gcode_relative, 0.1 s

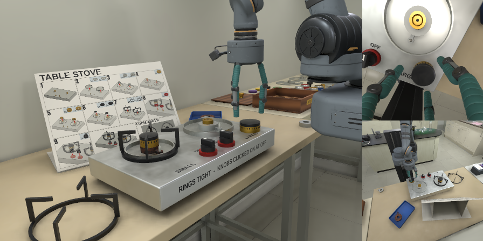R 387 56 134, 1 1 -100, 91 -41 0, 81. Camera -94 811 356, 68 -69 -27, -72 -69 -5

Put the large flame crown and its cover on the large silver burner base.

G91 G1 X-3.5 Y-2.8 Z-2.9 A0.0 B0.1 C4.7 S81.2
